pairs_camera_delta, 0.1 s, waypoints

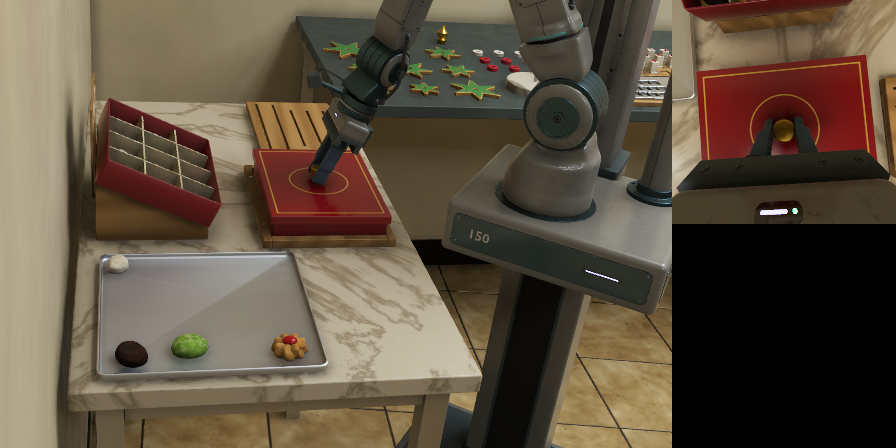R -31 -90 1647, -48 80 35, -19 -48 85, 29. Base. Camera 755, 10 -88 -47

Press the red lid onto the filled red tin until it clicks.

position x=-2 y=+9 z=+5 rotation rx=+0.0 ry=-0.3 rz=-0.1 grip=-7 | base forward=+1 left=+0 turn_left=+0.0
